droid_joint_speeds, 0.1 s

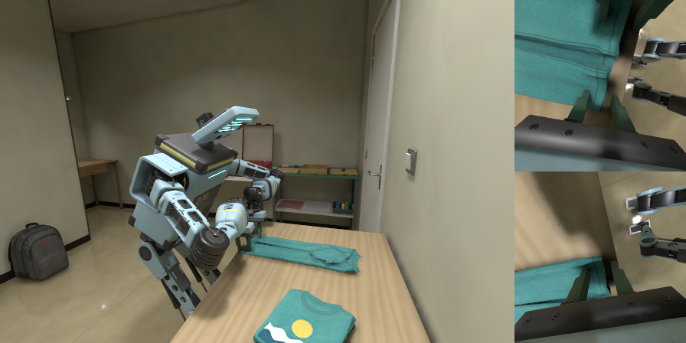R joints 90 30 -90 134 -124 90 15, 313 -60 797, 9 13 -99, -100 5 -8, 38. L joints 96 32 -94 133 59 -85 9, 321 66 796, 8 -14 -99, -99 5 -9, 38. Torso joints 391. Base. Camera 678 -972 1346, -30 93 -20, 95 31 -2

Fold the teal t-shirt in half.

[-0.01, 0.00, -0.01, -0.02, -0.01, -0.01, -0.01, 0.65, -0.03, 0.00, -0.02, -0.03, -0.04, 0.03, -0.02, 0.65, 0.000, 0.000, 0.000, 0.00]
